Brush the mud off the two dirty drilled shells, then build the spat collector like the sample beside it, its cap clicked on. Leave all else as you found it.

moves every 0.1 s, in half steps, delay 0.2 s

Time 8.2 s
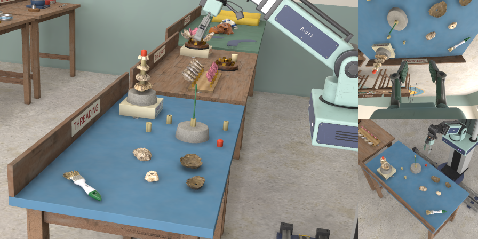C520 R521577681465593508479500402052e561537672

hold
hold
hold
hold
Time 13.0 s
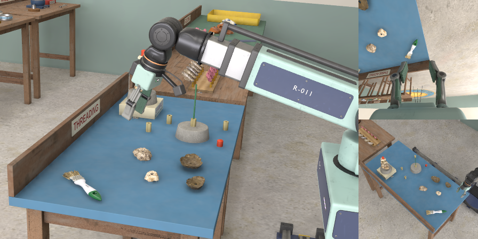C520 R473611564468594516455500411052e516561548

R442598547501522498500
R442600547500522500500
R442600547500522500500
R442598547500522500500
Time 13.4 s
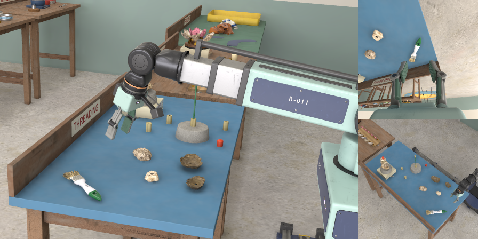C520 R461631573472594520441500419052e501579555

R442598547500522500500
R442598547500522500500
R442598547500522500500
R442596547500522500500
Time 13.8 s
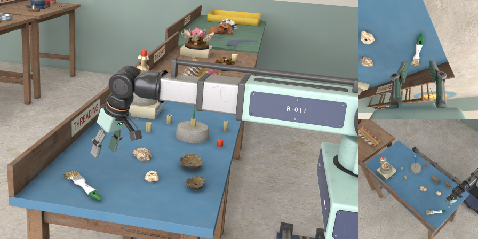C520 R452646580475594523432500427052e492590559

R444594546500522500500
R452582540498518499500
R462566530498514499500
R476540518500510500500
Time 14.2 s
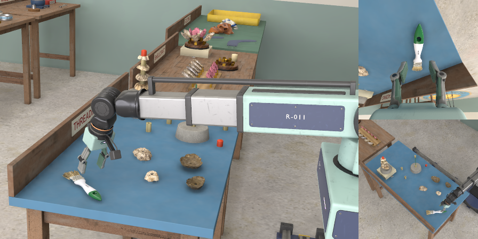C520 R442663589478594526423500436052e479605566

hold
hold
hold
R501520511501500498500
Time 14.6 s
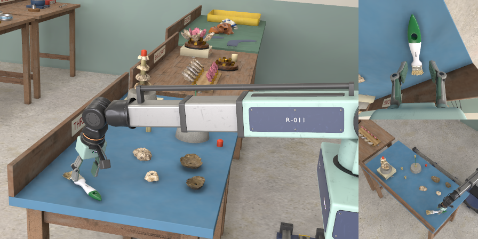C520 R438670592480594527419500441052e473612569

R500542519
R497556522
R495552517
R495534511
hold
